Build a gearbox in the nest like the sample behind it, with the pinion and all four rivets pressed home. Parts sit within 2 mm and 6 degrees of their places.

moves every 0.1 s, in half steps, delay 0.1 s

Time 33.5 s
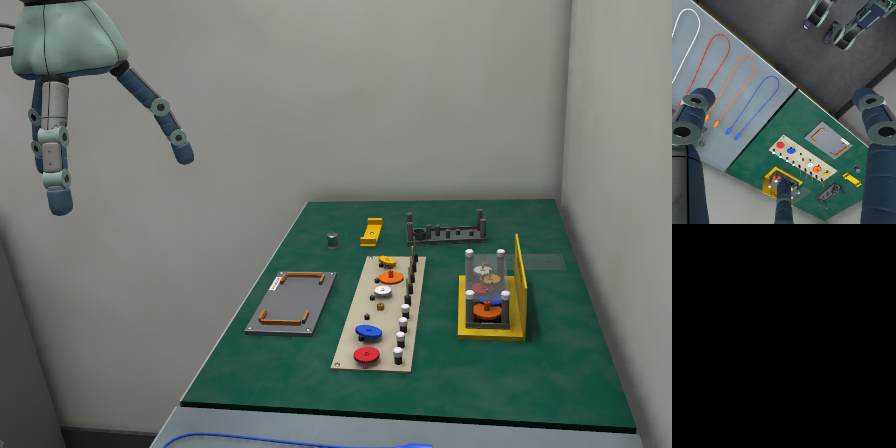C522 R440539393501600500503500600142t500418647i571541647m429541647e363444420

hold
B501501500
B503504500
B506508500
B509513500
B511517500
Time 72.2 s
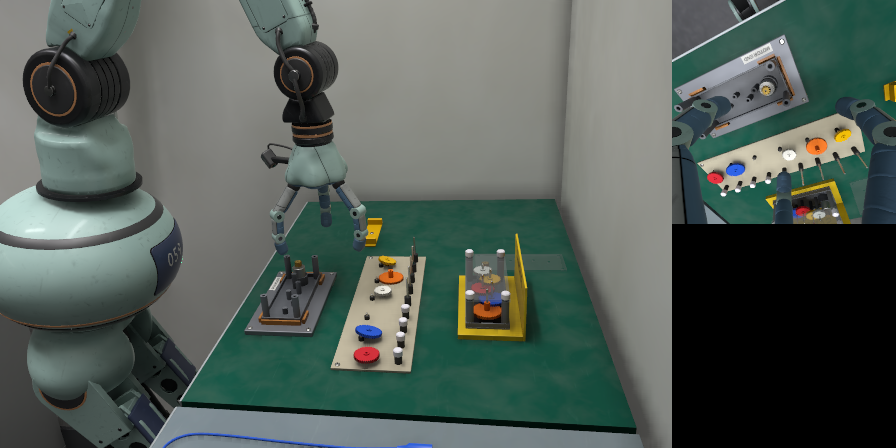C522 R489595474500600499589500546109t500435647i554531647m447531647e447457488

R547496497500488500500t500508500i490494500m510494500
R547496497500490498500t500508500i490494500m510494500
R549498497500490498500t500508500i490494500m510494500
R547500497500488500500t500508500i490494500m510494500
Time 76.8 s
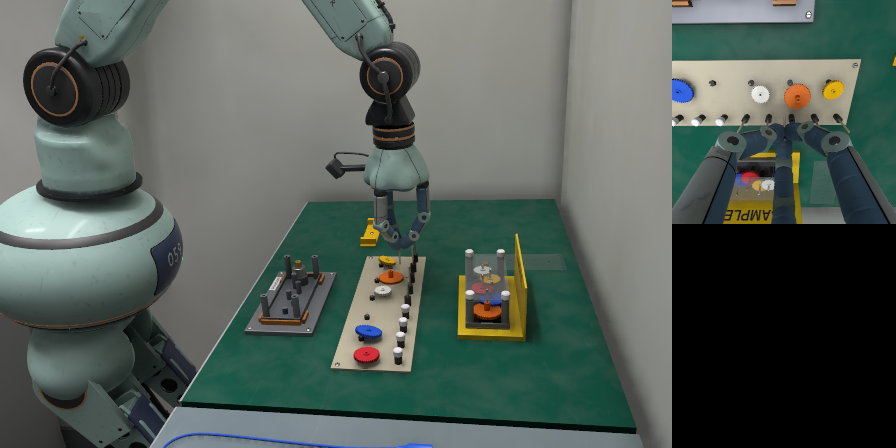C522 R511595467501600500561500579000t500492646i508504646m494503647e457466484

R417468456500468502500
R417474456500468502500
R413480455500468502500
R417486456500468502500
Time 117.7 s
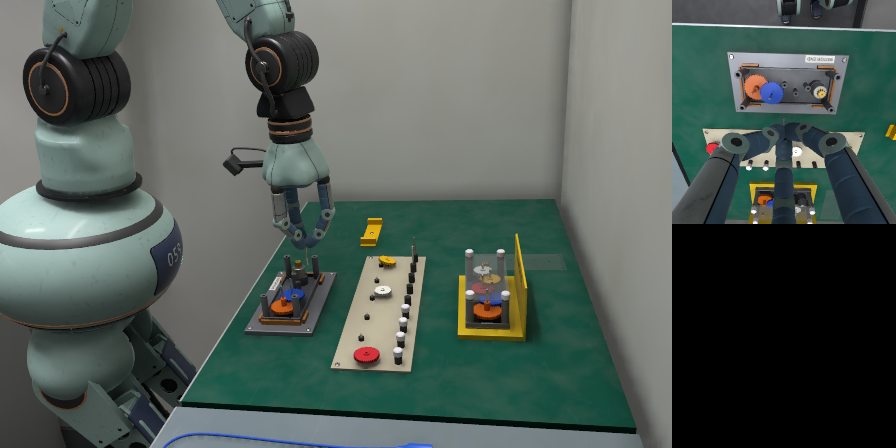C522 R480590461501600499563500578000t500494647i507504647m492504647e439453483

hold
R500500500
R498500502
R487506504
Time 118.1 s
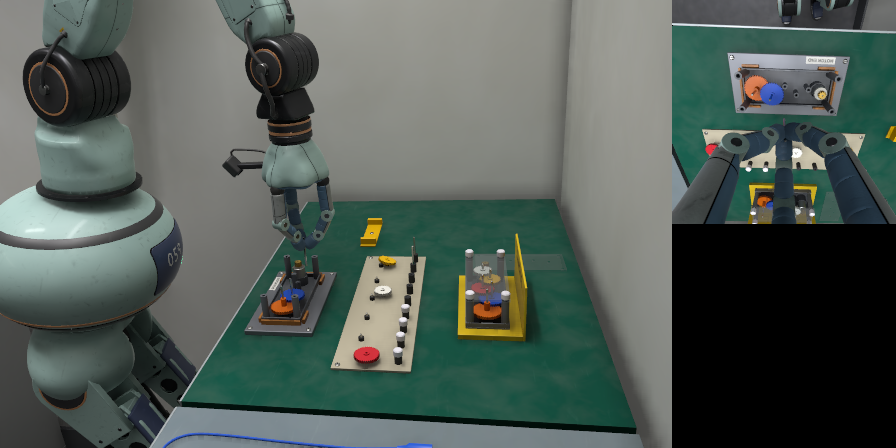C522 R479591461501600499563500578000t500494647i507504647m492504647e439453483

R473514505
R464524506
R462530505
R475530504
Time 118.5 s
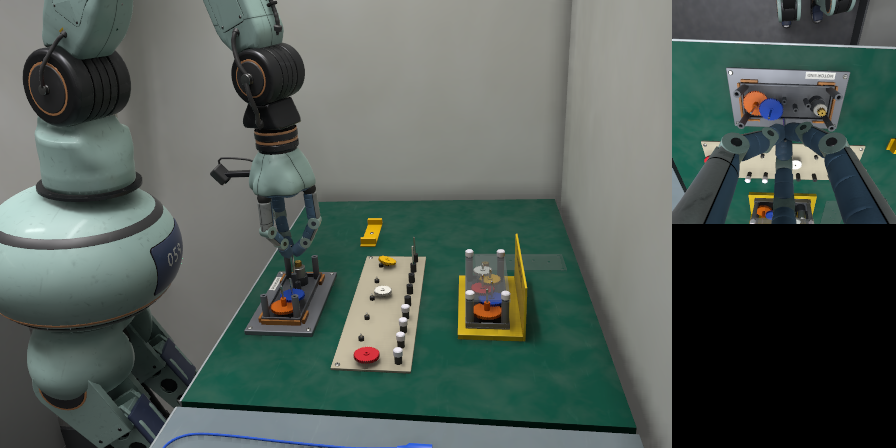C522 R472595462501600499563500578000t500494647i507504647m492504647e440454482

R492528501
R500524500
R500520500
R500518500
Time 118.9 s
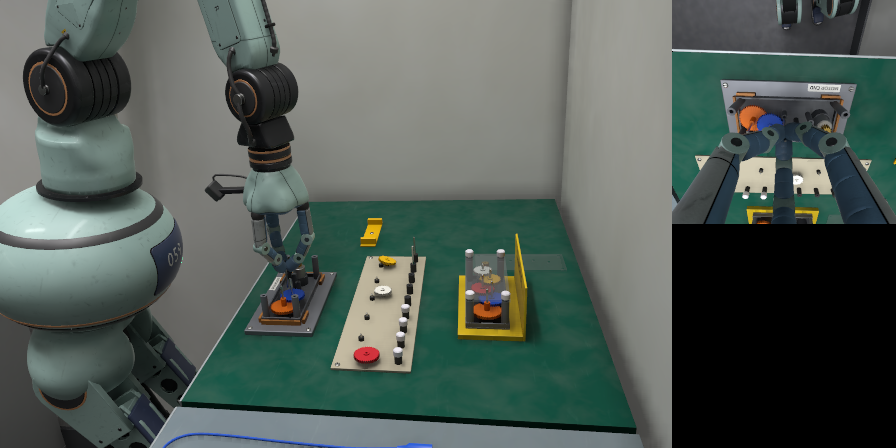C522 R471601462500600499563500578000t500494647i507504647m492504647e444457480

R500516498
R500510498
R500504500t500502499i495498497m504499498
hold
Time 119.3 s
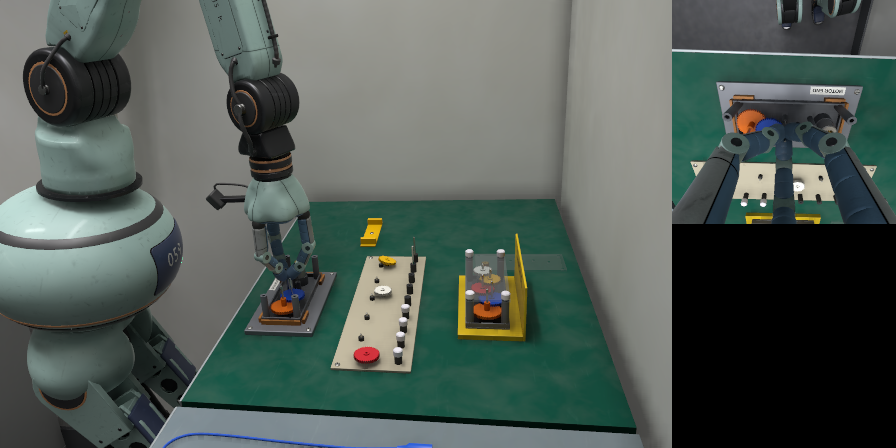C522 R471603462501600499563500578000t500494647i507504647m492505647e446459479

hold
R500502500
R500504500
R500504500
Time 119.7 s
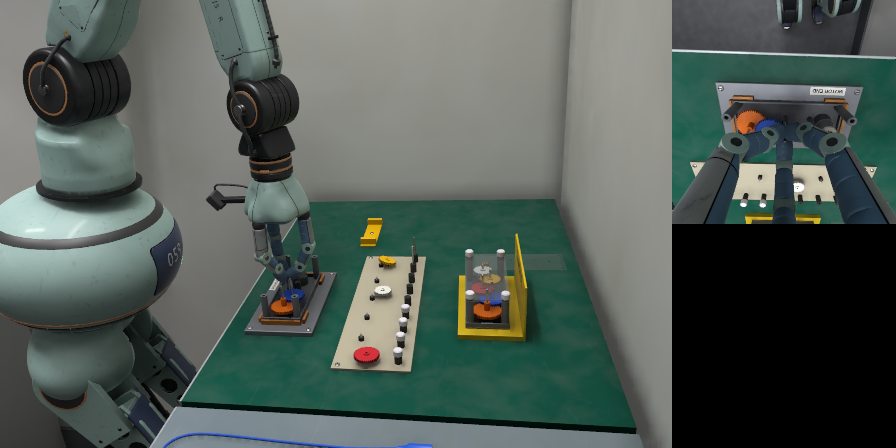C522 R471604462501600499563500578000t500494647i507504647m492505647e446459478

R500504500
R500504500
hold
R500502500
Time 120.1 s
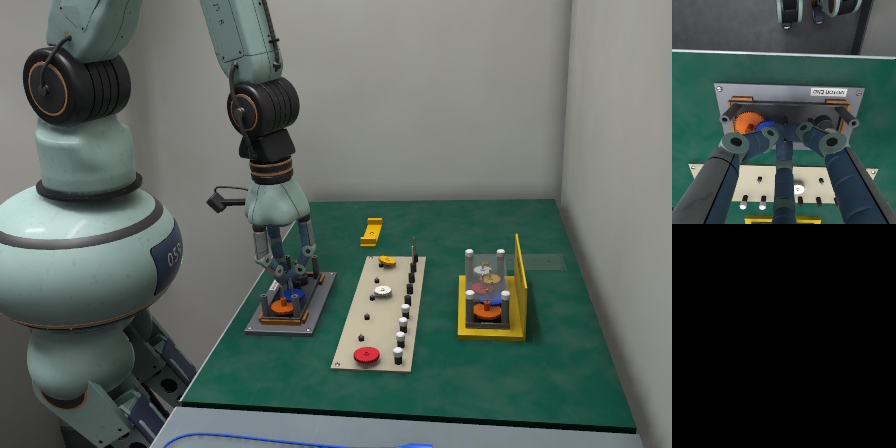C522 R471604462501600499563500578000t500494647i507504647m492505647e447459478

hold
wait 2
Rt500501499i498499499m502499499
Rt500499500i499500500m501500500
Rt500498500i502501500m498501500
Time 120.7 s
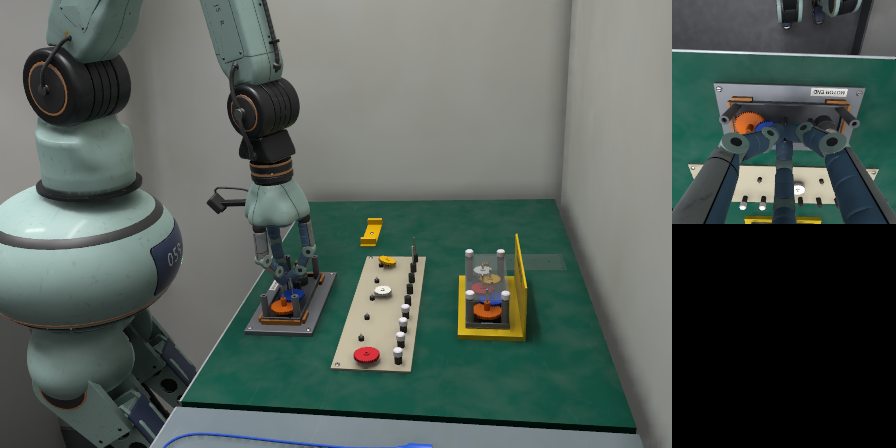C522 R471605462501600499563500578000t500493647i507504647m492505647e447460478

Rt500496500i504502500m496502500
Rt500492500i507504500m493504500
Ri505503500m495502500
Rt500496500m498501500
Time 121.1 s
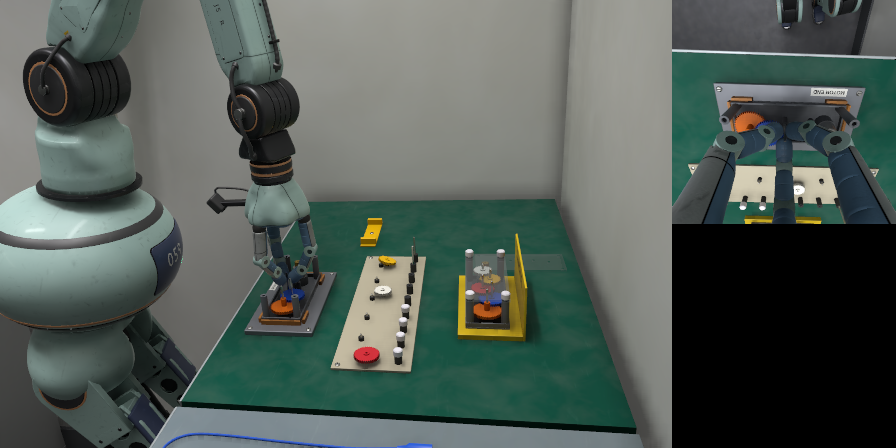C522 R471605462501600499563500578011t500487647i511507647m488507647e447460478

hold
hold
hold
R500496500
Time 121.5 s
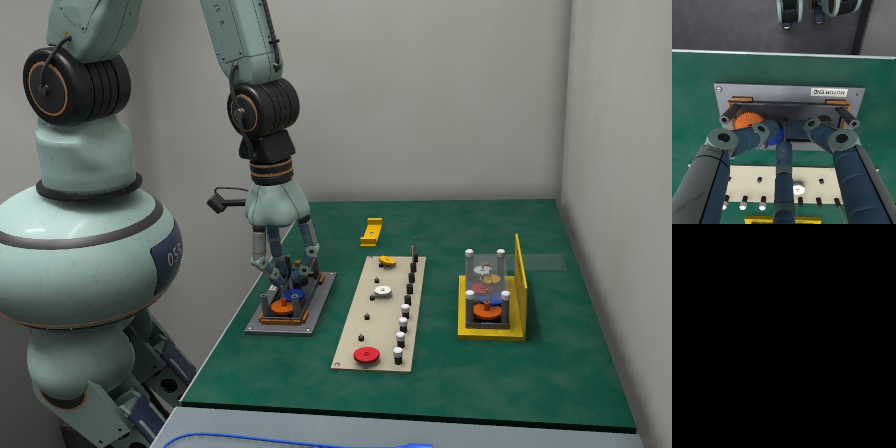C522 R471605462501600499563500578014t500485647i513508647m487508647e447460478

R500490500
R500486500
R500482500
R500482500
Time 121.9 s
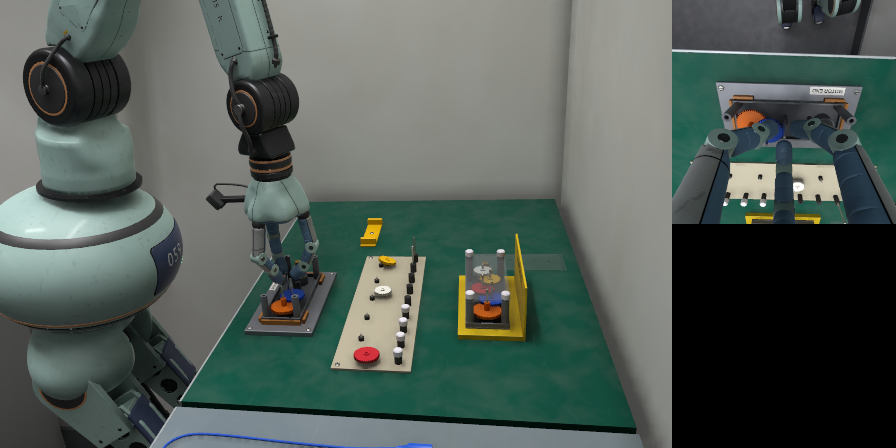C522 R471602462501600499563500578014t500485647i513508647m487508647e445458479

R500486500
R502492500
hold
hold
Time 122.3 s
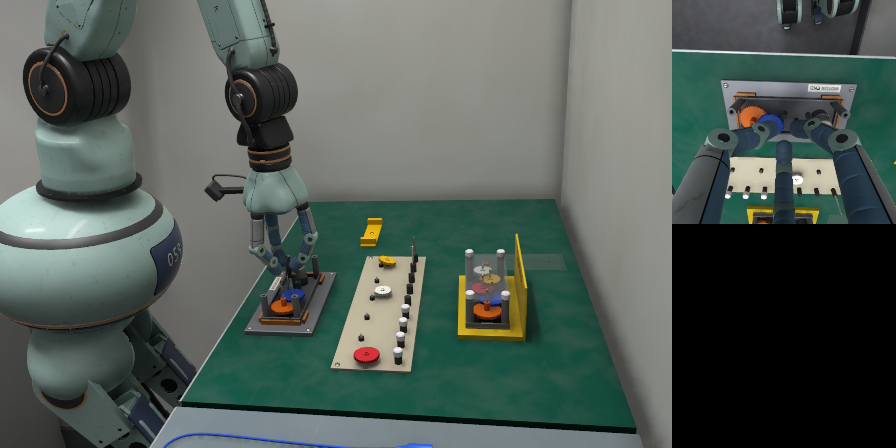C522 R471600462501600499563500578014t500485647i513508647m487508647e443456480

hold
R503490492500506500500t500489500i510505500m490506500
R511482484502514500500t500487500i511506500m489507500
R525482464502522500500
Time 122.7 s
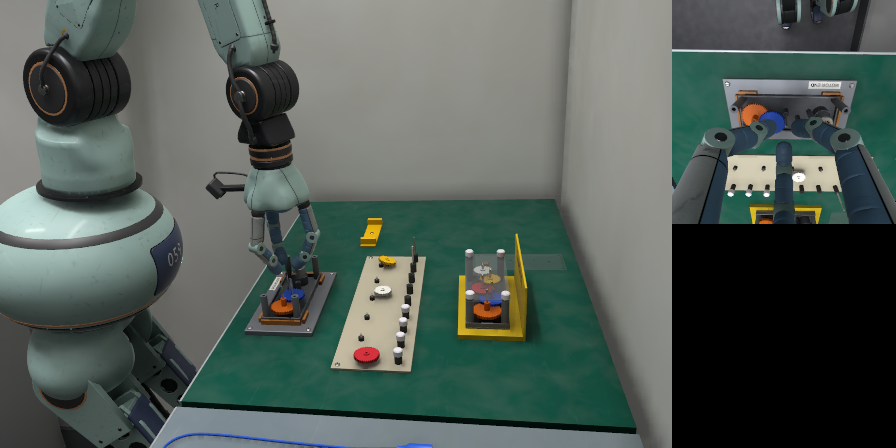C522 R473598460501600500567500574030t500476647i520511647m480512647e442456480

R539490444500530500500m495503500
R548498429500536500500
R553506424500538500500
R553512422500536500500
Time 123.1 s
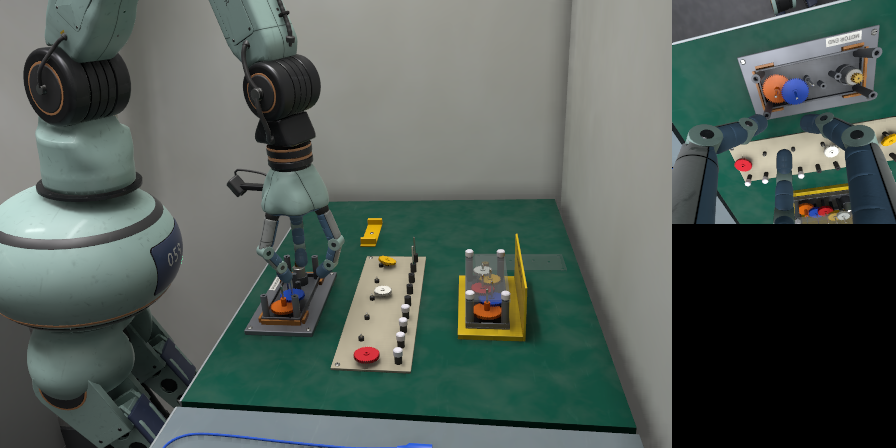C522 R482597446500600501583499555040t500472647i524514647m476515647e445460473

R553516420498536500500
R553522420498536500500
R553526424498536500500
R545530435500534500500
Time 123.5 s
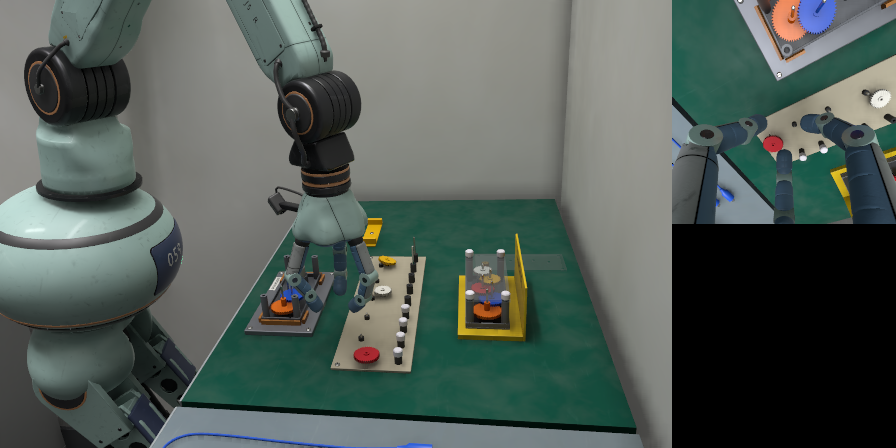C522 R494601429500600500595500530040t500472647i524514647m476515647e453470463

R534532449500530500500
R522528469498522498500
R511524486498512498500
R503514496498506500500
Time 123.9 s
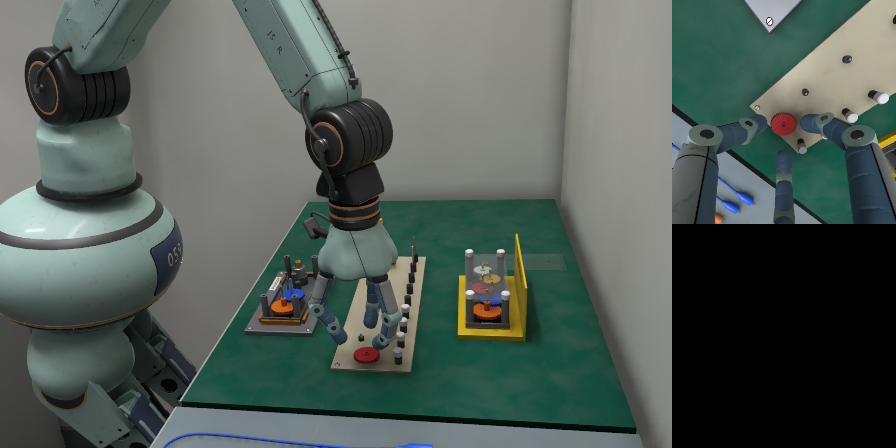C522 R499607421500600500599500514040t500472647i524514647m476515647e457478458

hold
hold
R500500500
hold
R500508498
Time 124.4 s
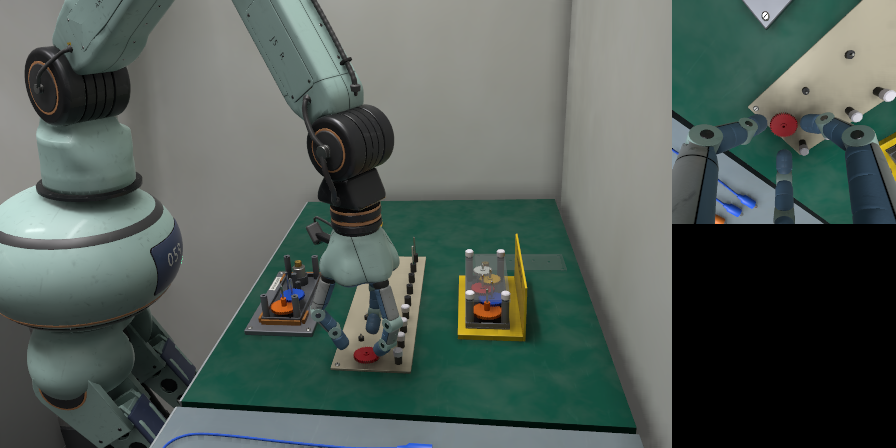C522 R499608421500600500599500513040t500472647i524514647m476515647e457478458

R500514498
R500518498
R500518498
R500518500
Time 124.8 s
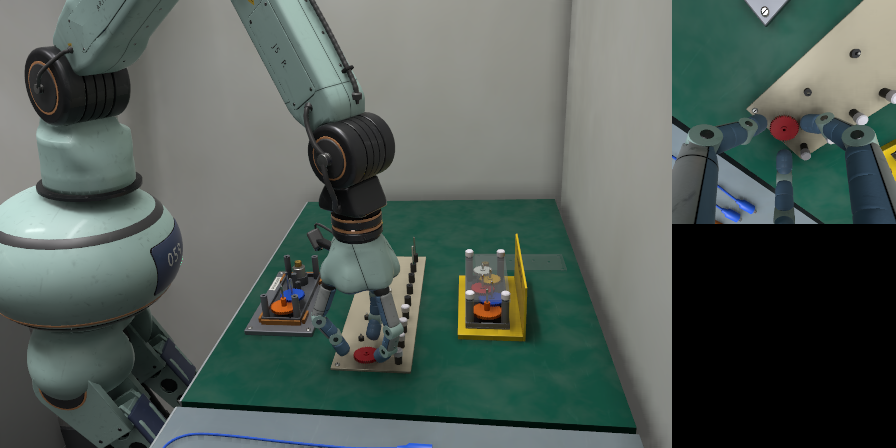C522 R499611421500600500599500513040t500472647i524514647m476515647e458481457

R500514500
hold
hold
hold
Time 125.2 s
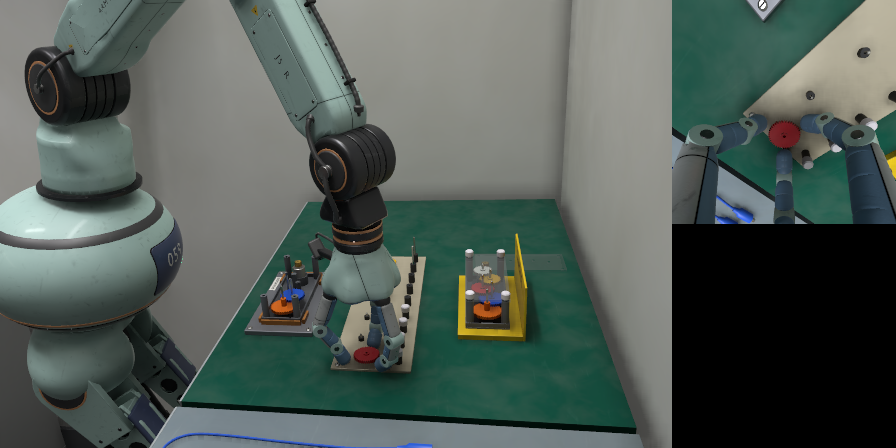C522 R499613421500600500599500513040t500472647i524514647m476515647e459482456

Rt500506500i495497500m505497500
Rm509494500
Rt500506500i495497500m504497500
Rt500506500i495497500m505497500
Rt500503498i496498498m503498498
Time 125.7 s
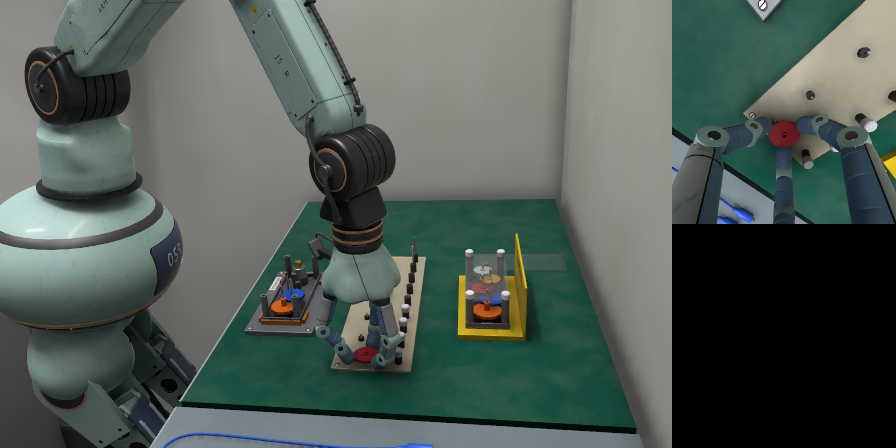C522 R499613421500600500599500513029t500478647i520511647m481511647e459482456

Rt500506497i492496496m508495496
R500502500t500503498i495497497m505497497
hold
hold
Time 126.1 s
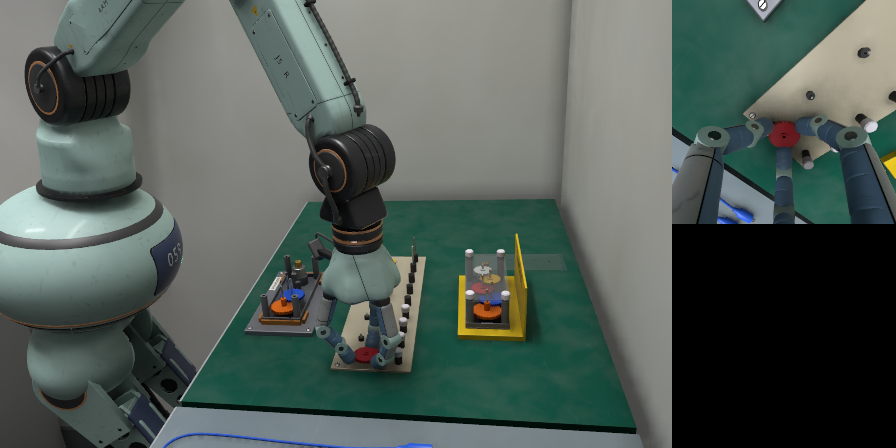C522 R499614421500600500599500513027t500478647i519511646m482511646e459482456

Ri495498498
hold
R500496500
R500482500
R500468502500498500500
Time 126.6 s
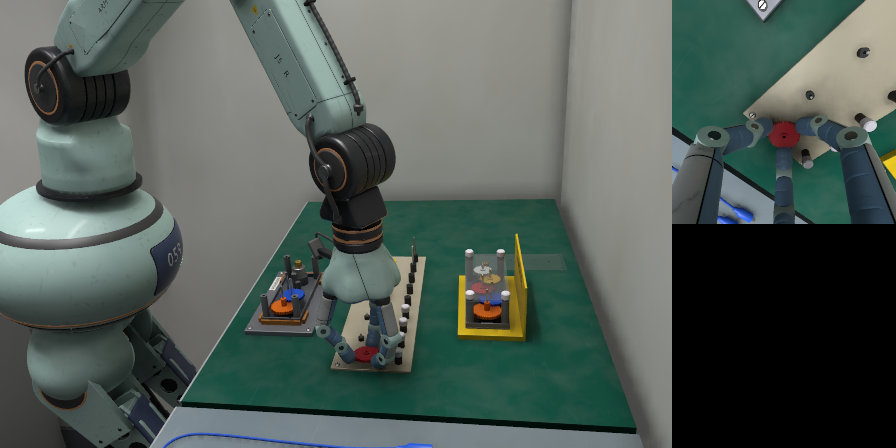C522 R499612421500600500599500513027t500478647i519511646m482511646e458481457

R494458509500492500500
R487456518500484500500
R472460540500474500500
R460466560502468500500
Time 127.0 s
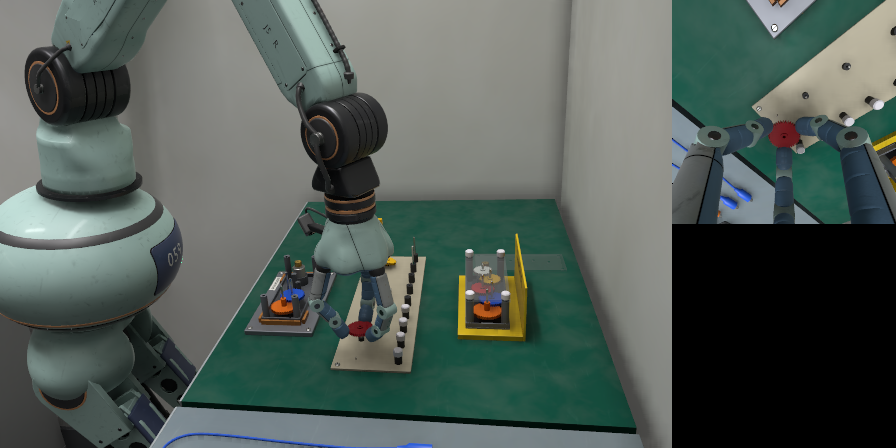C522 R496603425500600499597500525027t500478647i519511646m482511646e454473461

R452470573502464500500
R449476576500464500500t500504498i494497498m505497498
R447482578500464502500t500505498m506496497
R447486580502464502500m505497498
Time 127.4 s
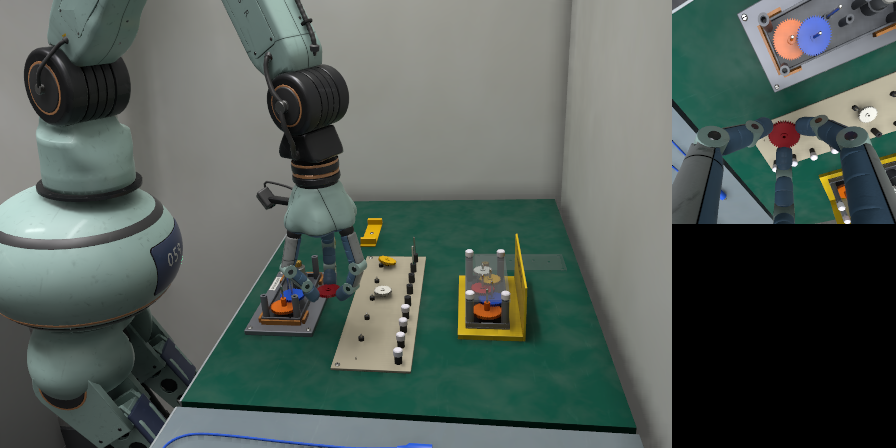C522 R485597441501600499587500550027t500479646i519511647m482511646e447462471

R447490578502464500500t500503499i495498498m504497498
R450496572500466500500
R458502563500468502500
R469508549502472502500
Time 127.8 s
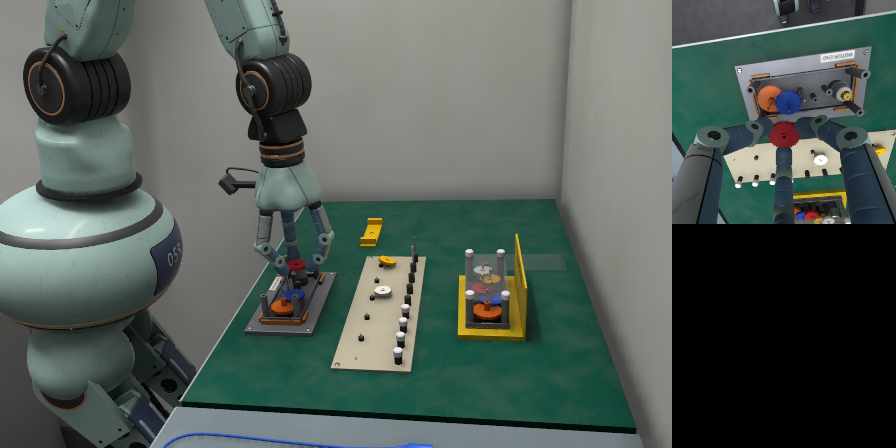C522 R475596457501600499571500570027t500478646i519511646m481511646e442456479

R480512531502480500500
R489514514502486500500
R495508505
hold
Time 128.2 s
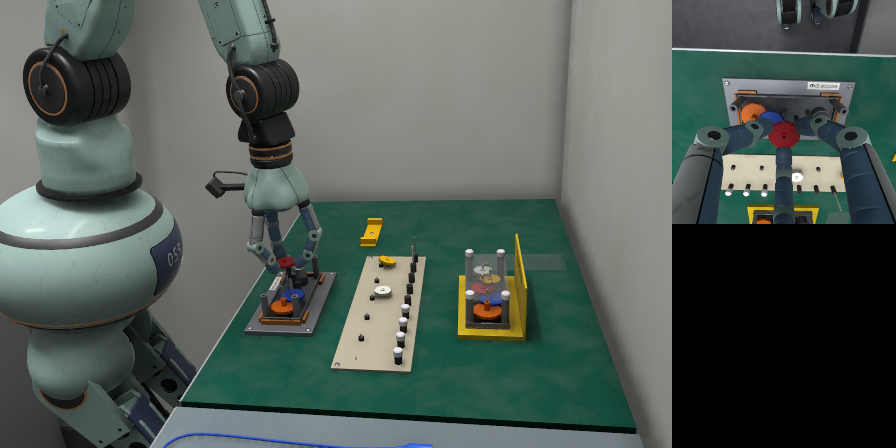C522 R472599462500600500562500578027t500478646i519511646m481511646e443456480

R500500500
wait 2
R500504500
R500506500
R500508500
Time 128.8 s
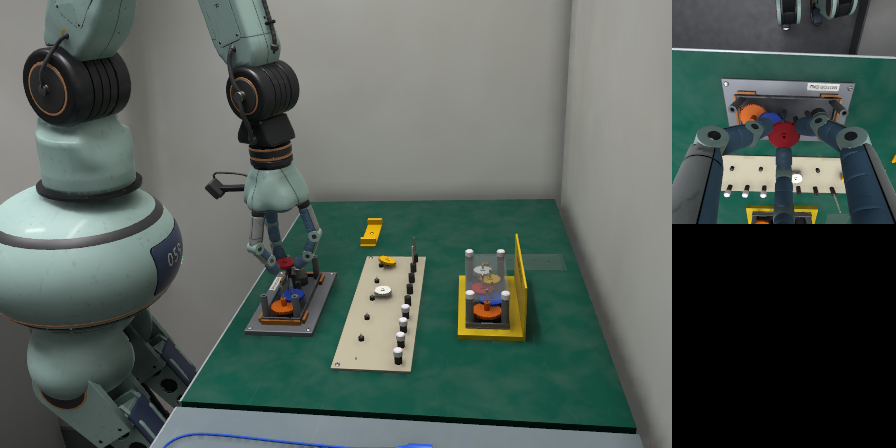C522 R472599462500600500563500578027t500478646i519511646m481511646e443456480

R500510500
R500508500
R500504500
R500502500
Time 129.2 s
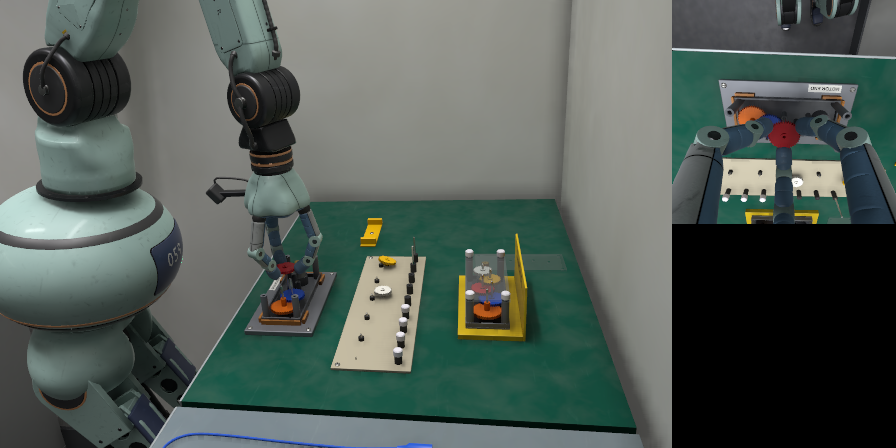C522 R472601462500600500563500578027t500478646i519511646m481511646e445457479

hold
hold
hold
R500508500
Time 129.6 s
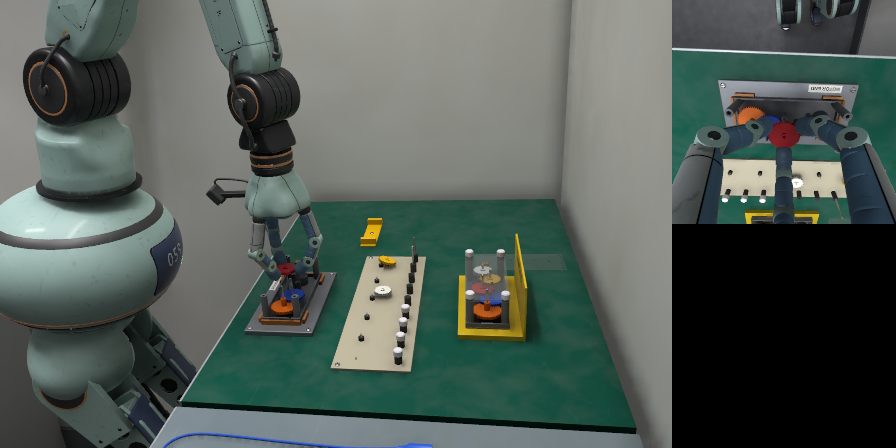C522 R472601462500600500563500578027t500478646i519511646m481511646e445458479

R500518500i496497498m505498499
R500524500
R500526500
R500522500
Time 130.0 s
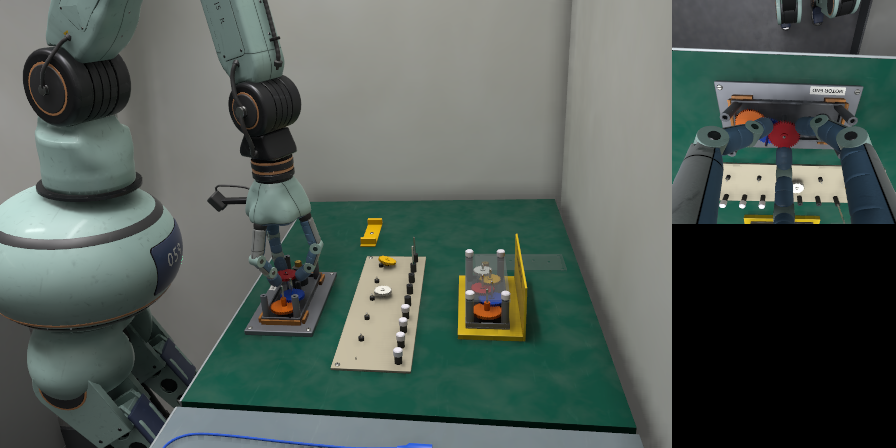C522 R472605462500600500563500578027t500478646i519511646m482511647e448461477

R500516500
hold
R500502500
hold
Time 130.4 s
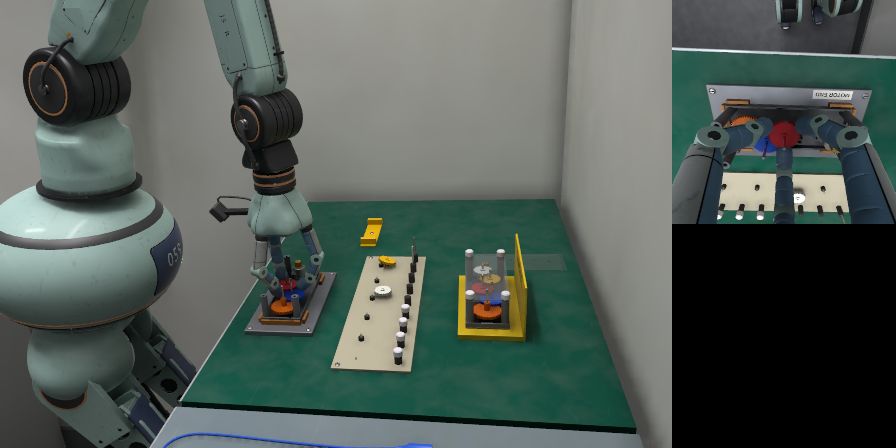C522 R472608462500600500563500578027t500478646i519511646m482511647e450462476

hold
hold
hold
Rt500502499i496499498m503498498
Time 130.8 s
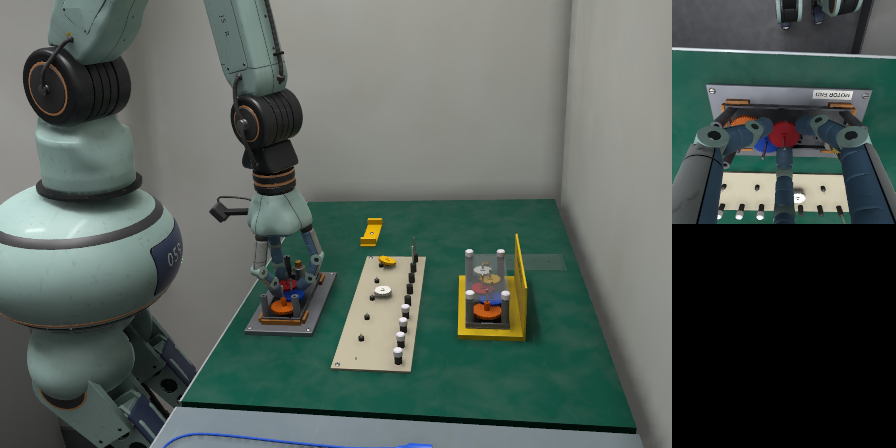C522 R472608462500600500563500578027t500478646i519511646m482511647e450462476

Rt500501500i499500500m501499500
Rt500499500i501500500m499501500
Rt500497500i503501500m497502500
Rt500496500i503502500m497502500
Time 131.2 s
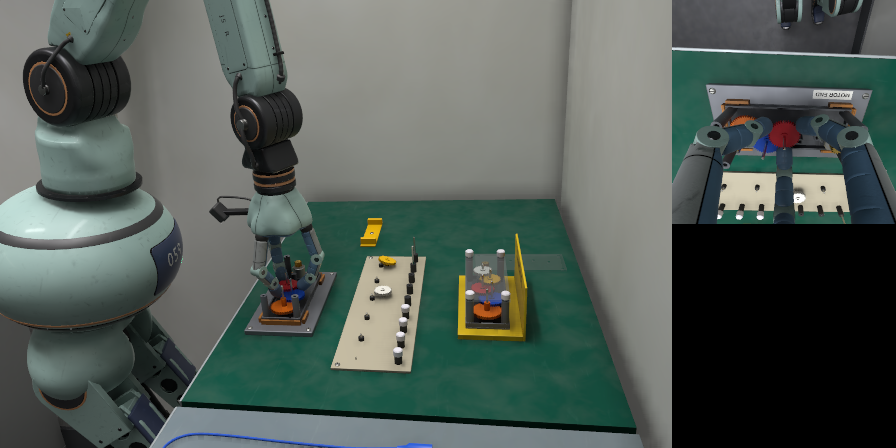C522 R472608462500600500563500578029t500477647i520511647m481512647e450462477

hold
Ri501501500m498501500
hold
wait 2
R500498500
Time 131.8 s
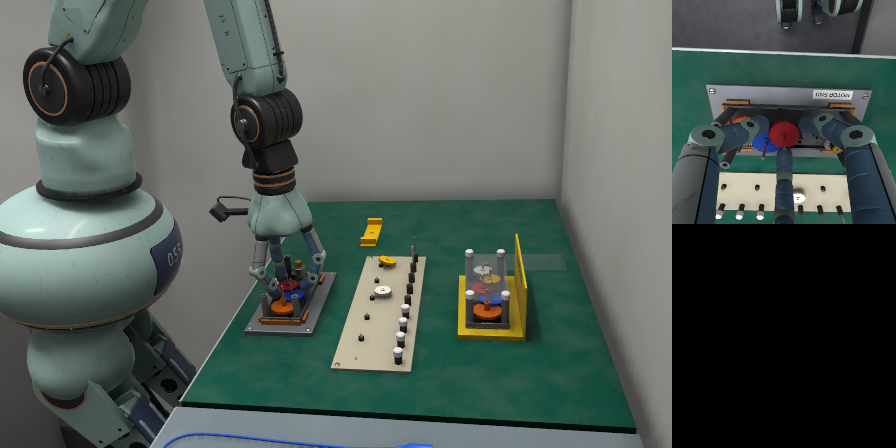C522 R472608462500600500563500578036t500474647i523513646m478514647e450462477

R500490500
R500482500
R500474500
R500470500
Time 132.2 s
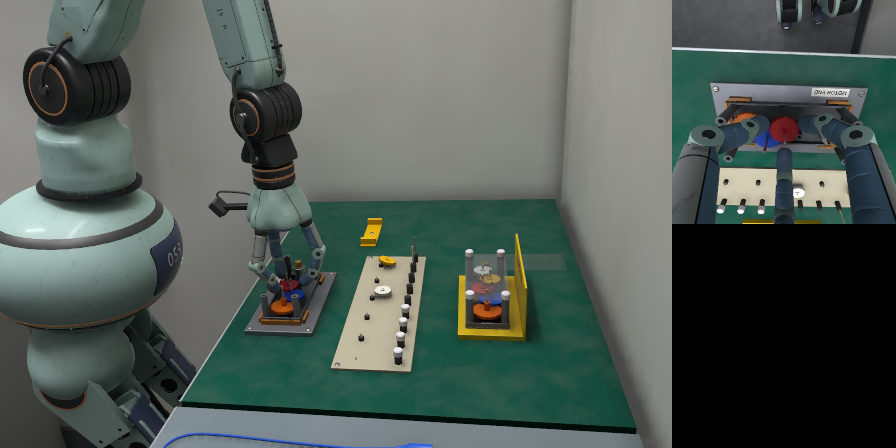C522 R472604462500600500563500578036t500474647i523513646m478514647e447460478

R500474500
R500482500
R500490500
hold
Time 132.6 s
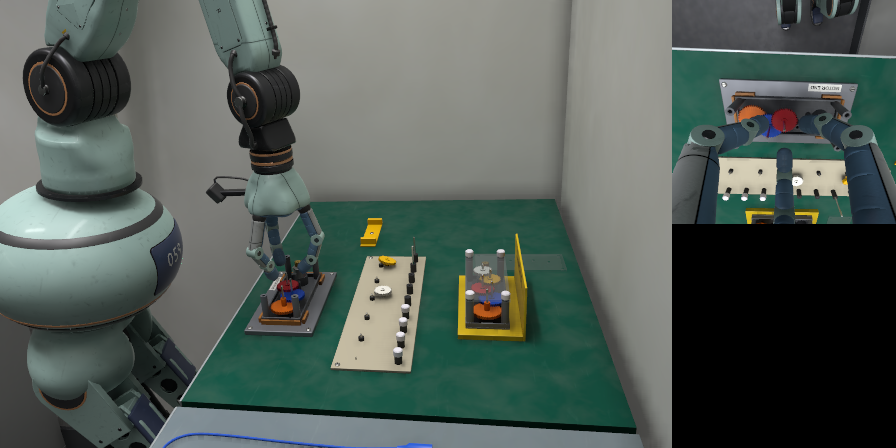C522 R472600462500600500563500578036t500474647i523513646m478514647e444457480

hold
hold
R509486506t500511500i491495500m509494500
R524474513498498500500t500509497i489494496m511493495
R550474528t500504500i497498500m504497500
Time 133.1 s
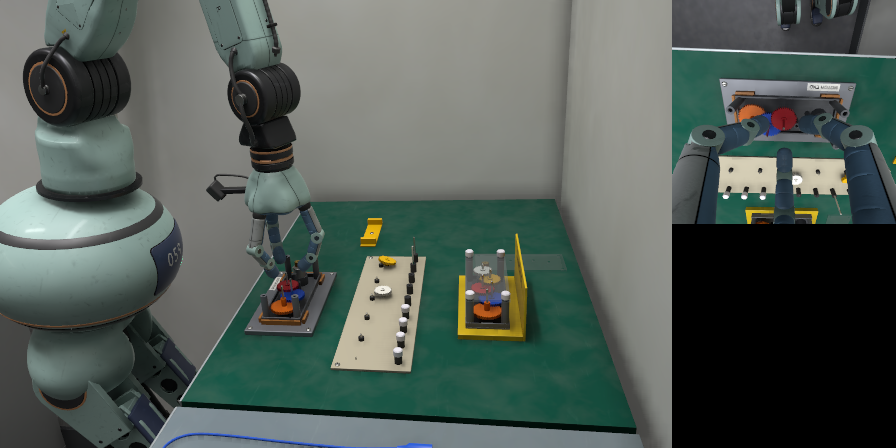C522 R473598462500600500562500578027t500479647i519511647m481511647e442455482

R574480540t500503500i497498500m503498500
R587490547502498500500t500511496i487493494m513493494
R591496547t500503501i498499501m502499501
R589500547t500507497i490495495m510494495
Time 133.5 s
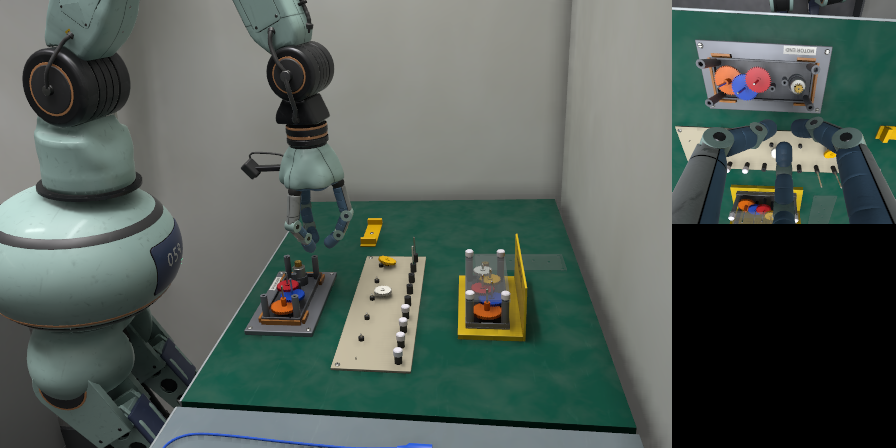C522 R489594471500600500561500579006t500488644i509505643m491505643e448458487

R591502549500498498500t500515492i482490488m518489488
R591508549t500497502i504503503m495502503
R589512547
R581516544t500493503i507505504m493505504
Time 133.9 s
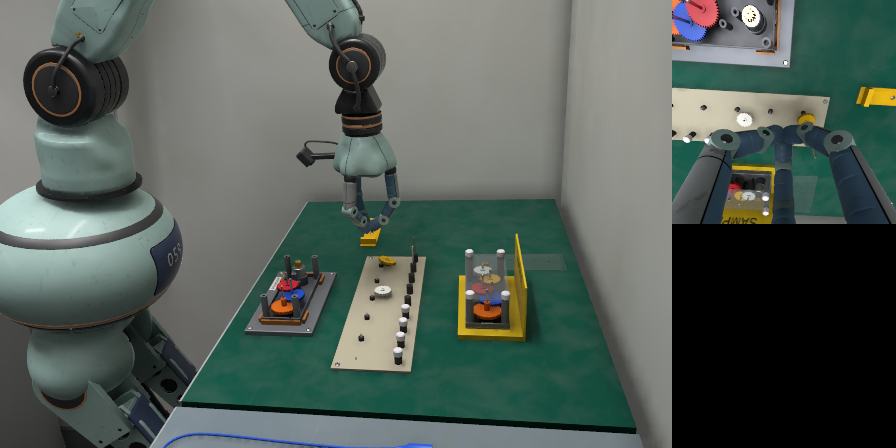C522 R509595482500600500561500579002t500489645i508504644m492504644e458465492

R568520537t500497501
R546524525500498498500
R524524513
R509514506
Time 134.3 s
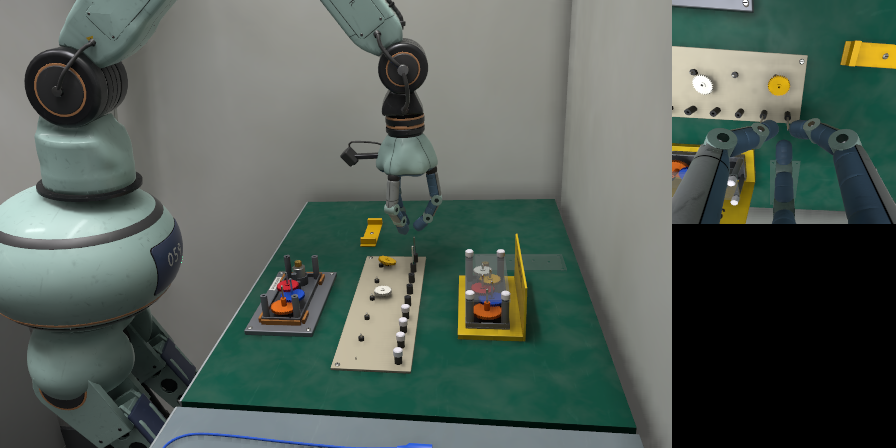C522 R522600489500600500560500580014t500485647i513508647m487508647e465472494

hold
hold
hold
hold
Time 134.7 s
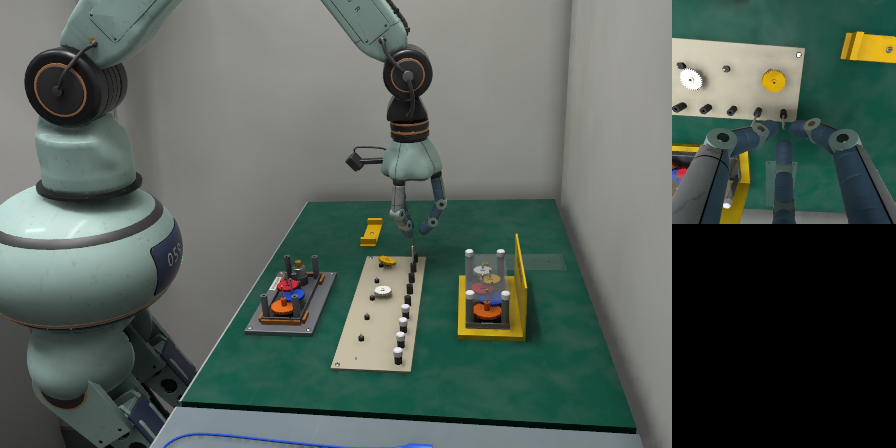C522 R523601490501600500560500580014t500484647i513508647m487508647e465473495

R498508498
R498514498
R498518500
R500518500
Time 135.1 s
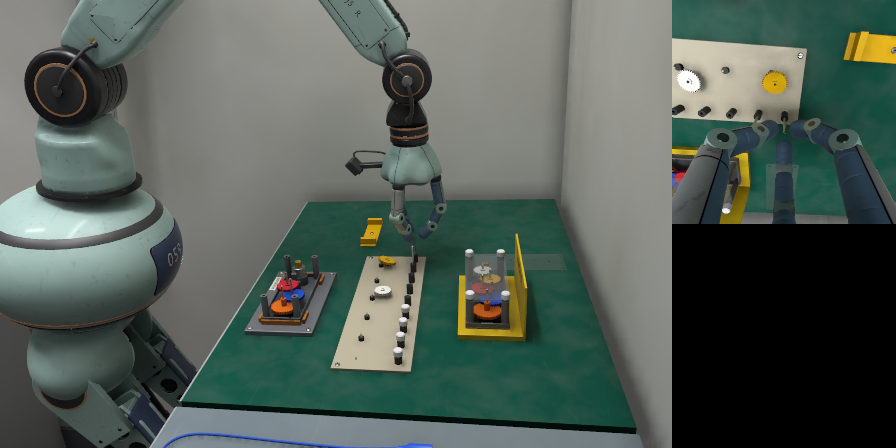C522 R522604489501600500560500580014t500484647i513508647m487508647e466474494

R500514500
R500510500
R500508500
hold
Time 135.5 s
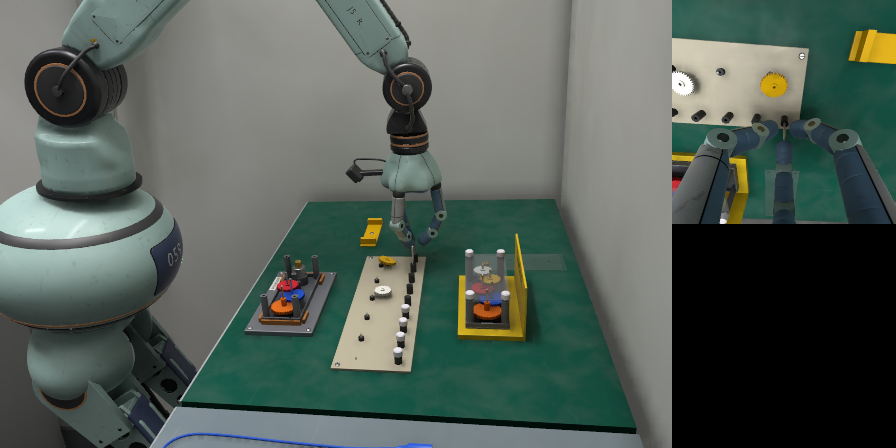C522 R522606489501600500560500580014t500484647i513508647m487508647e467476494

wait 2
Rt500505500i496497500m505497500
hold
Rt500506500i496497500m505497500
Rt500506500i495497500m505497500
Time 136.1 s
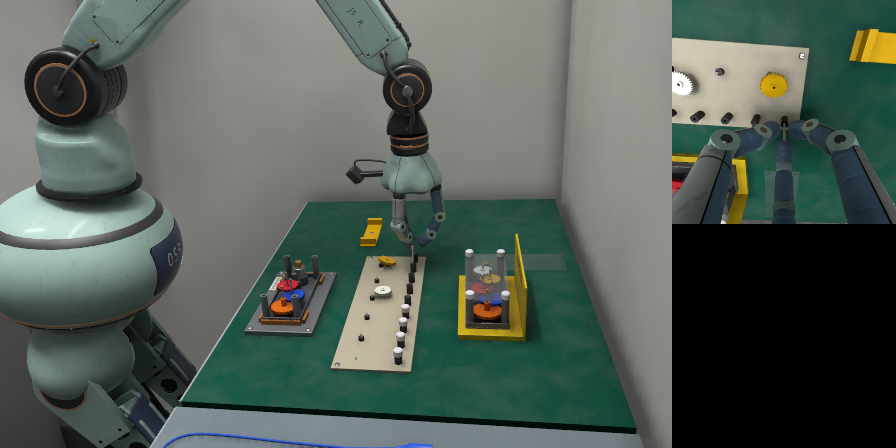C522 R522606489501600500560500580006t500489647i510506647m491505647e467476494

Rt500505500i495498500m505497500
Rt500505500i495497500
Rt500503498i496498497m504498497
R500500500m505497496
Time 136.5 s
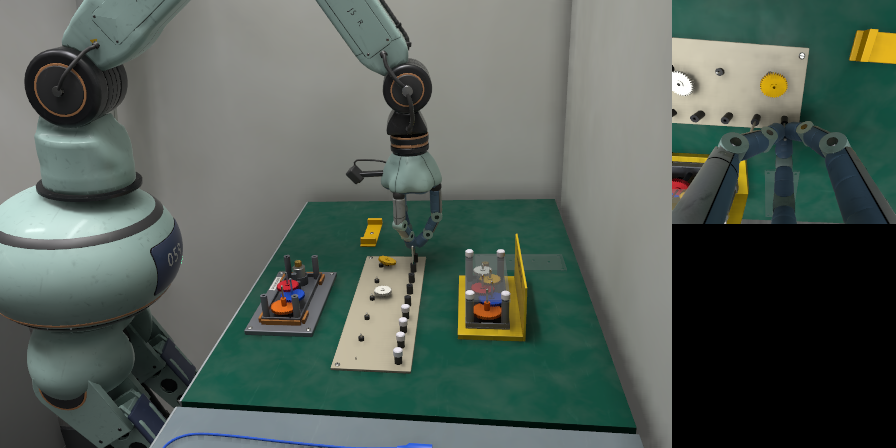C522 R522606489501600500560500580000t500493648i508504648m493504648e467476494

hold
hold
Rm504498498
R500490500
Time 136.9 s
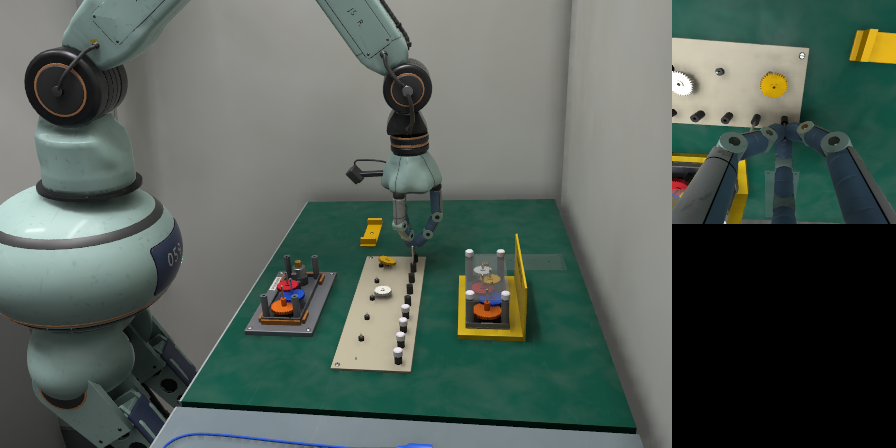C522 R522606489501600500560500580000t500493647i508504646m494503647e467476494

R500472500500498500500
R486456489500486500500
R460446472500464500500
R435448457500448502500
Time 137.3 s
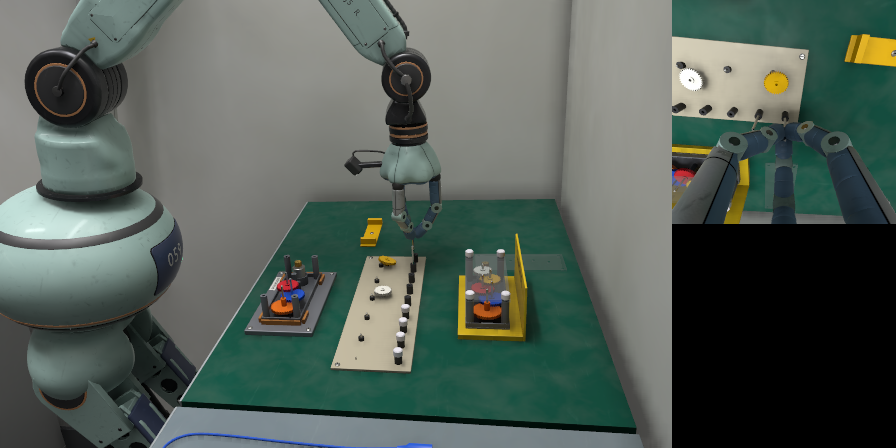C522 R520599488501600500553500585000t500493647i508504646m494504647e461469493

R420456447500444502500
R415466442500444502500
R412472439500444502500
R413482441500444502500
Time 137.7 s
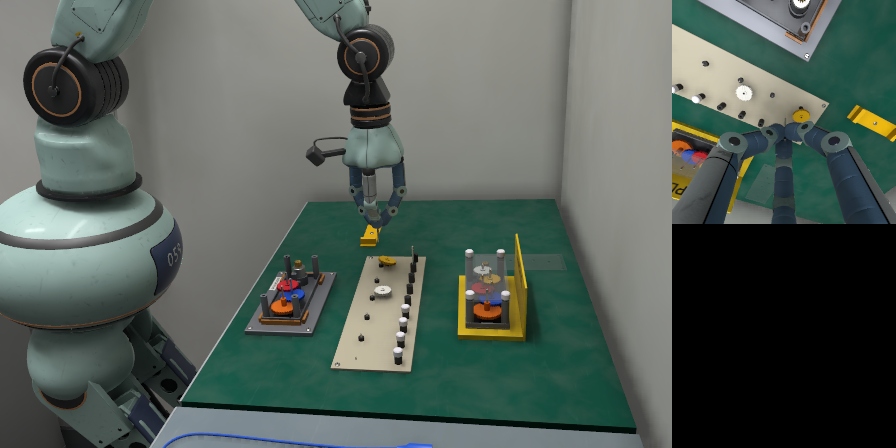C522 R503590476501600500514500599000t500493647i508504646m494504647e448458489

R419492444500444502500
R437502456500452502500
R460512472500464500500
R480514488500478502500
